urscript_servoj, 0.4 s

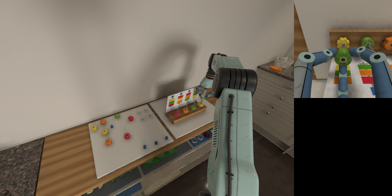R joints 46 48 54 4 75 -107, 452 -467 139, 0 1 -100, 51 86 1, 28, tips 0 -22 146, 19 11 146, -19 11 146. Torso joints 308. Base. Head -27 39. Camera 46 171 662, 69 -35 -63, -45 -89 0
servoj([0.8067, 0.8434, 0.9352, 0.0752, 1.3077, -1.8639])
rq_move(204)
set_thumb([0.000, -0.022, 0.146])
set_index([0.019, 0.011, 0.146])
set_middle([-0.019, 0.011, 0.146])
set_torso([0.308])
set_base([0.000, 0.000, 0.0000])
set_head([-0.4715, 0.6877])

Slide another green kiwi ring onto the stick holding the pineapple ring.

servoj([0.8027, 0.8709, 0.9999, 0.0771, 1.2141, -1.8671])
rq_move(231)
set_thumb([0.000, -0.015, 0.143])
set_index([0.008, 0.005, 0.141])
set_middle([-0.010, 0.005, 0.142])
